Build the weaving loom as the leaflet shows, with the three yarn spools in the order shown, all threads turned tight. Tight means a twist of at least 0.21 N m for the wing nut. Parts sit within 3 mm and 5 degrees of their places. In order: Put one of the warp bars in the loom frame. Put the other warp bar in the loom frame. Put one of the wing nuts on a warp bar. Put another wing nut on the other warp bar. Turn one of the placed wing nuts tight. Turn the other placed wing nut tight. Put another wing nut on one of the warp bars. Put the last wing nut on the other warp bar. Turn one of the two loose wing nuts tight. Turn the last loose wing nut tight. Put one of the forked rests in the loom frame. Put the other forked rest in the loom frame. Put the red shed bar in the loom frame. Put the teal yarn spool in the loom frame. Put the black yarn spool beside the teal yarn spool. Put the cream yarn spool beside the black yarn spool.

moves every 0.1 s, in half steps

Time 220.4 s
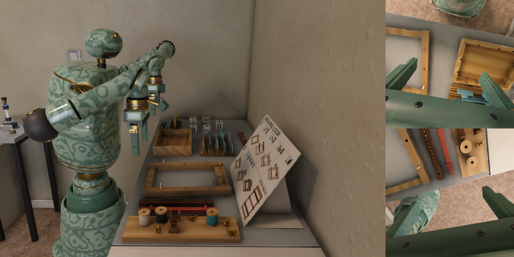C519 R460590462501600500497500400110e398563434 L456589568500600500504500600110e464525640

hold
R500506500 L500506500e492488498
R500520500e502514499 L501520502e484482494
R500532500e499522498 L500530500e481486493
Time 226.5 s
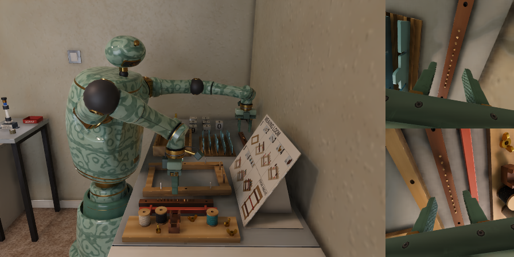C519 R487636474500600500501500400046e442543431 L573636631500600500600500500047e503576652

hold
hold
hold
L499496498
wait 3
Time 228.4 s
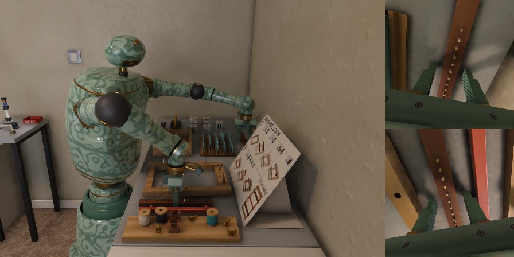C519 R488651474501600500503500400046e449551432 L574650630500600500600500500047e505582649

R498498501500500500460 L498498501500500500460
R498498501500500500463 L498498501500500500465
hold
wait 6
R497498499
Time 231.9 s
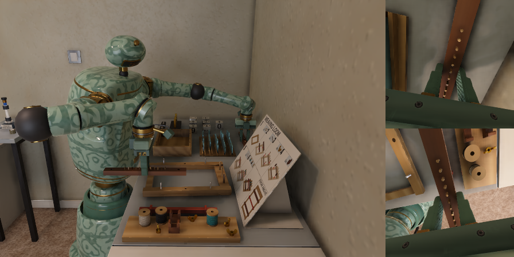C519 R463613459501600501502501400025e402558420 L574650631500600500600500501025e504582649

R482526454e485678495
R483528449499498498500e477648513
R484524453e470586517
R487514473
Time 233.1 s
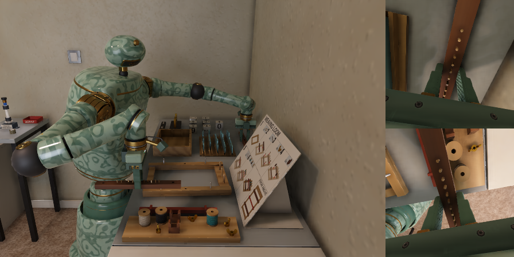C519 R459618449501600500503500400025e395583421 L574650631500600500600500500025e504582649

Re493474497
Re497480499
Re496478498
hold
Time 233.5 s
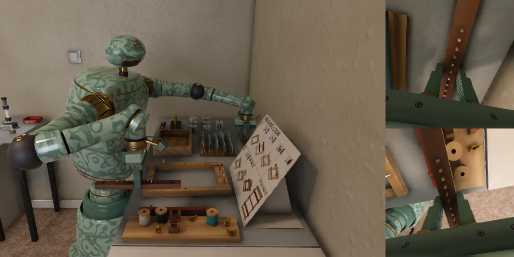C519 R459618449501600500503500400025e394578420 L574650631500600500600500500025e504582649

R498500501e499486498
Re496482498
hold
Re500484500
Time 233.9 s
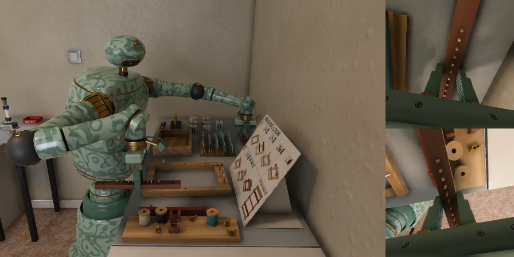C519 R459618449501600500503500400025e393575420 L574650631500600500600500500025e504582649

Re500482500
Re498484501 Le498500501
hold
R498500501
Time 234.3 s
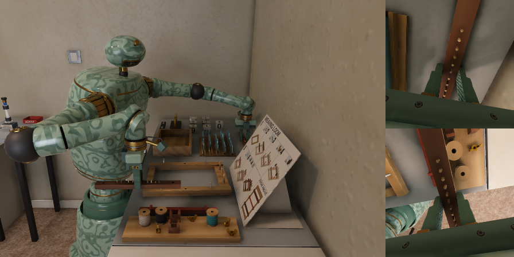C519 R459618449501600500503500400025e393572420 L574650631500600500600500500025e504582649

hold
hold
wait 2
Re504508499
Re503516501 Le498500501
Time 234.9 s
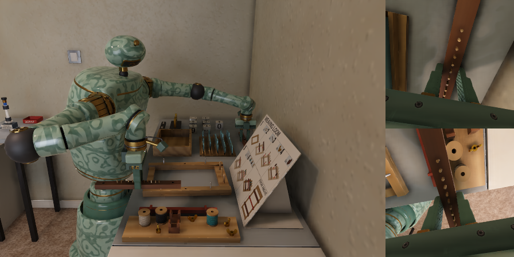C519 R459618449501600500503500400025e393573420 L574650631500600500600500501025e504582649

hold
Re504514502
Re504516502
Re504520502
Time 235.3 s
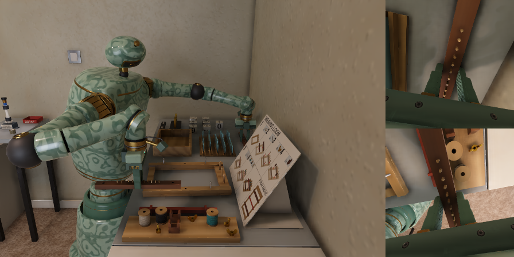C519 R459618449501600500503500400025e393576420 L574650631500600500600500501025e504583649

Re507518503
Re503518501
Re503520501
Re509526503
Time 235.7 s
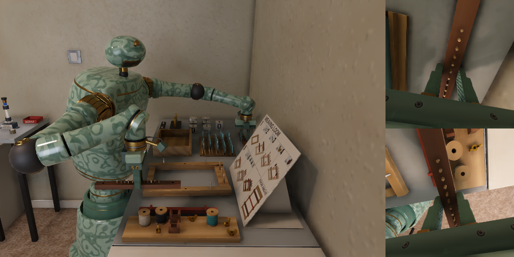C519 R459618449501600500503500400025e394580421 L574650631500600500600500501025e504582649

Re509528503
Re509530503
Re510536505
Re510534505
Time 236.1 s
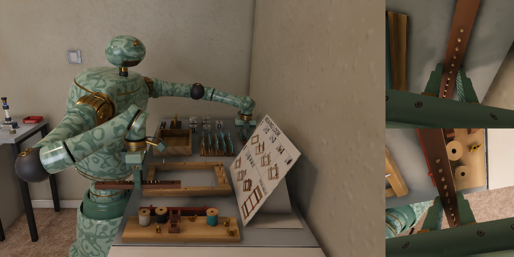C519 R459618449501600501503501400025e396587421 L574650631500600500600500501025e504582649

R502498503500498500500e517522503
R515500519500488500500e528498496
R527502535500478500500
R532502541500474500500
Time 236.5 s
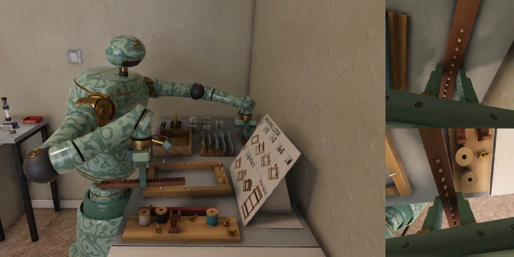C519 R463619454500600500514500401025e402587421 L574650631500600500600500501025e504582649

R537504545500472500500
R544504553502464499500
R552504561502458499500
R558504570499456498500
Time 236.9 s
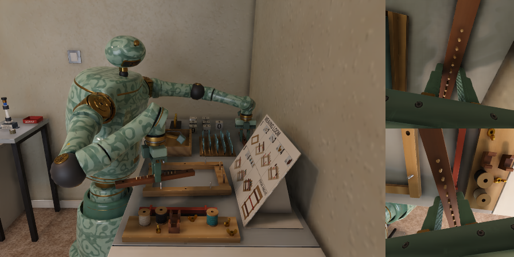C519 R473620465500600500540501408025e419591422 L574650631500600500600500500025e504582649

R568506582499446498500e626540542
R577508596501438497500e632538559
R584508603502434499500e631532572
R585508604501432497500e621526583
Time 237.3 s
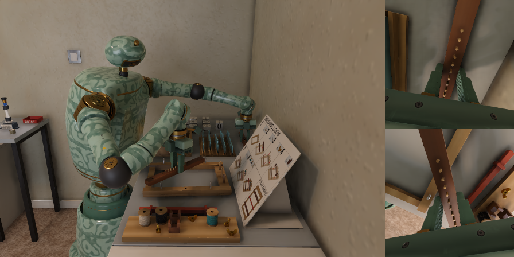C519 R490622486499600500577500436025e446598433 L574650631500600500600500501025e504582649

R585508604501432497500
R584510603501434497500
R584510603502434499500
R583510601502434499500
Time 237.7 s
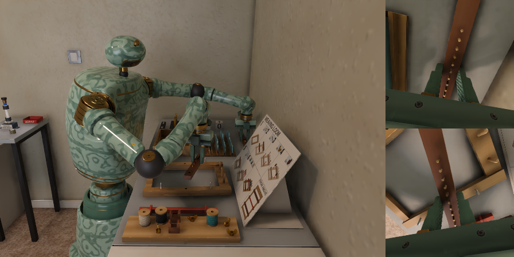C519 R509625508499600499598501480025e468601453 L574650631500600500600500501025e504582649

R572508589501442497500e555502591
R554506568502456496500e537500571
R530502538503476498500 L497498499
hold
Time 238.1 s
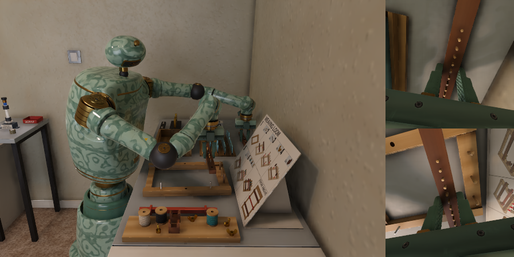C519 R518626520500600499600500507025e477600468 L574650631500600500600500501025e504582649

R500500500502500499500
hold
R497504499
R496524501
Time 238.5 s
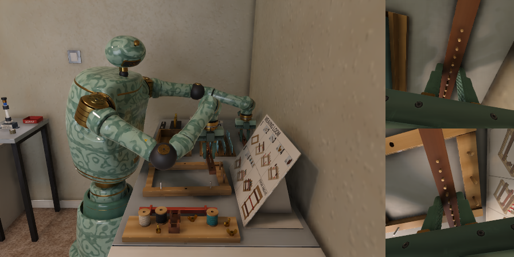C519 R518627520501600500600499507025e476601469 L574650631500600500600500501025e504582649

R494542502e485532503
R494546502501500502500e484530501
R496536501e488522500
R498520501e493512500
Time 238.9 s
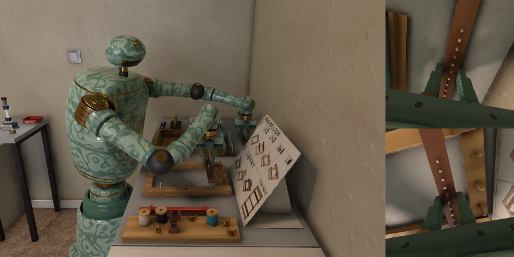C519 R517636520500600500600500507025e474607469 L574650631500600500600500501025e504582649

hold
hold
hold
R497500499
R497506499
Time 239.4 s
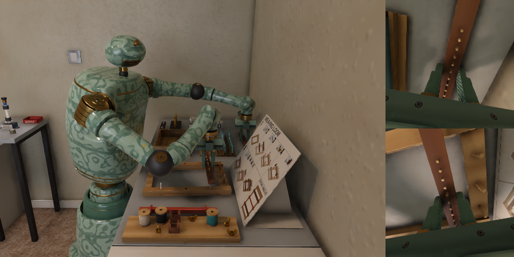C519 R517636520500600500600500507025e473608469 L574650631500600500600500500025e504582649

R498508501
R500510500
R500510500
R498510501e496506498
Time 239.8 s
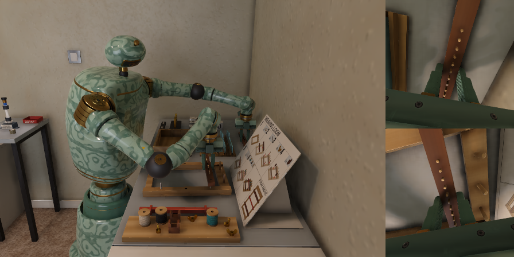C519 R517639520500600500600500507025e472610470 L574650631500600500600500501025e504582649

R498510501e498504497
R499510498e496504498
R497510499e496506501
R498508501e496508501
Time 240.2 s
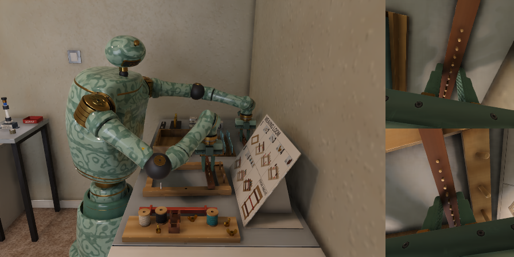C519 R517641520500600500600500506025e471611470 L574650631500600500600500501025e504582649

R498510501e497508502
R500510500e496506501
R500510500e496506501
R498508501e496506501
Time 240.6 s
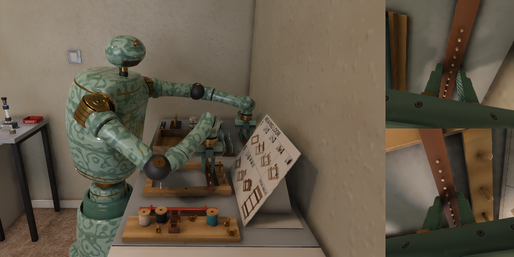C519 R517644520500600500600500507025e471612470 L574650631500600500600500501025e504582649

R497506499e497504499
Re499502498
hold
hold
R500500500502500499513 L500462500
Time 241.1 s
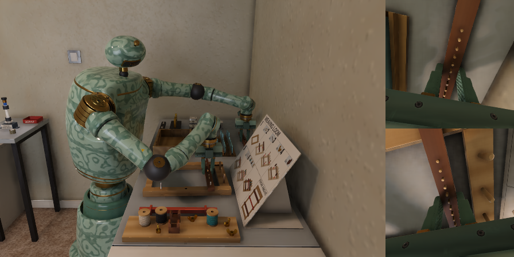C519 R517644520500600500600500507025e471613470 L574650631500600500600500501025e504582649

R500496500 L498422497500502500500
R499468496500502500500e516460480 L484394482500512500500
R500436488500506500500e528418458 L466392463500526500500
R505420456500522500500e517404439 L444418436500548500500
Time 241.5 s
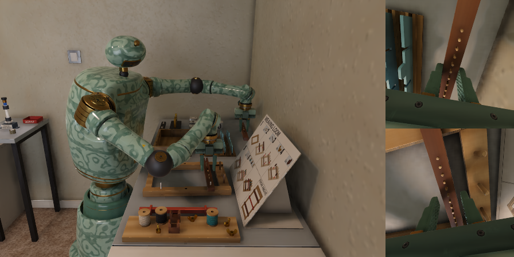C519 R518638519500600500600500505038e473605466 L571631627501600500600499491025e502574654

R511426421501540502486 L425454415499564503500
R518454395501556502500 L413482404499572503500
R520478381500564500500 L411494400499576503500
R520492377500564500500e458486439 L410498399499578503500
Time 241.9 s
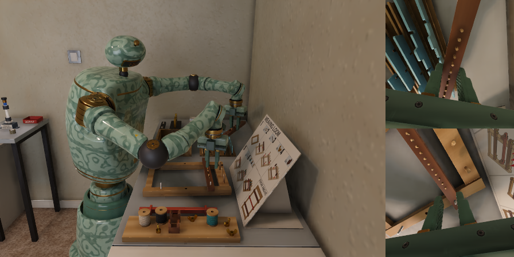C519 R521627499500600500595500468024e470592451 L554625608501600500583499444025e500572658

R520496377500564500500e460492450 L410498399499576503500
R521500379500564500500e464492456 L411500400499576503500
R523498378499566498500e468488461 L411500400499576503500e520502465
R521498379499564498500e473488470 L411500400499576503500e525500455
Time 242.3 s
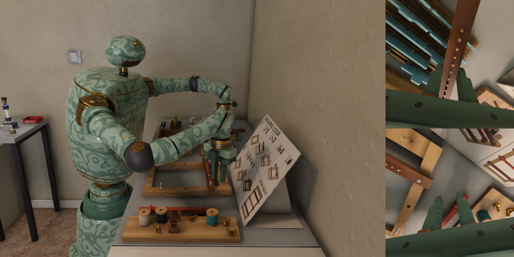C519 R525627473500600501569500428024e462590441 L535625588501600501541500409025e503572653

R520496377499566498500e477486477 L410500399498576501500
R520498377499566498500e487486484 L410500399498576501500
R522500376499564498500 L411500400499576503500
R522508383499560498500 L412500402499576503500
